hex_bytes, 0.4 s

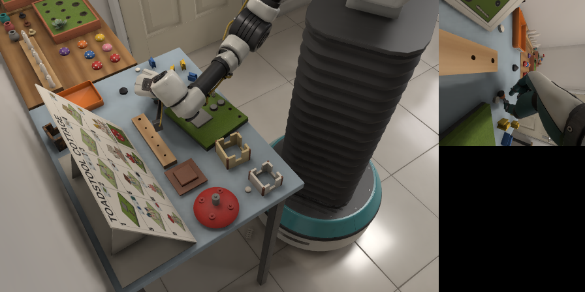R -203 855 841, 20 77 61, -95 1 30, 10, tips 15 29 125, 15 64 126, 6 44 74, -10 40 66, -21 39 60. Base. Camera 1684, -2 80 60, 100 2 0

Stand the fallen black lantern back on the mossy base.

81B80080B7F972180AE5C800800800800800800800800800800800800800800800800800800
